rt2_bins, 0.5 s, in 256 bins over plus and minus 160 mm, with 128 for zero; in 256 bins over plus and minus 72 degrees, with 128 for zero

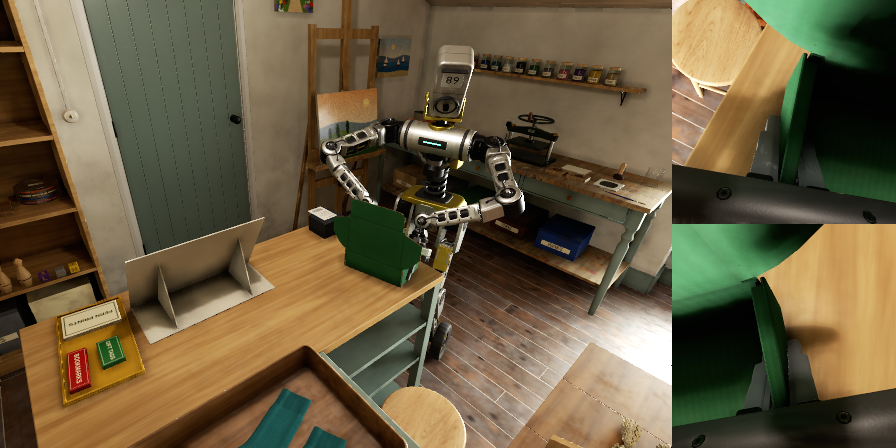R 491 -125 26, 49 0 -87, -1 -100 0, 9. L 493 106 25, 49 -1 -87, -1 -100 1, 9. Base. Camera 1580 475 845, -74 -46 -48, -55 84 4

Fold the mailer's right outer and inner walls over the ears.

0 126 128 137 128 129 128 174 126 128 137 128 128 128 174 128 128 128
